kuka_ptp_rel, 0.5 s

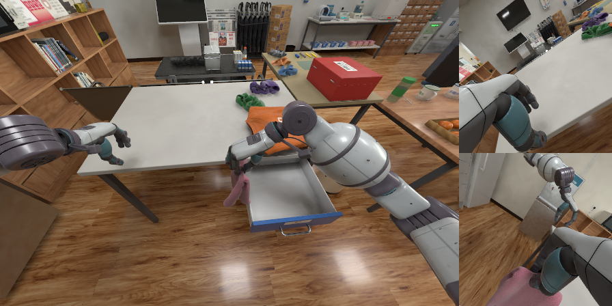R joints 63 46 -35 127 88 -76 -31, 528 -71 905, 1 17 -99, 0 99 17, 2, tips 17 40 153, 26 62 154, 6 63 155. L joints 93 83 -71 134 42 -60 63, 622 339 942, 17 0 -99, -99 0 -17, 53, tips 22 -21 153, 30 -94 155, 6 -94 154. Torso joints 401. Base. Head -6 49. Camera 225 -8 1349, 66 -6 -75, -10 -100 0

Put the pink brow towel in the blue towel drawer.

R: PTP_REL {A1 -4.33, A2 2.73, A3 2.29, A4 -1.31, A5 2.80, A6 2.59, A7 -5.63}
R: GRIP(0.0)
L: GRIP(52.5)
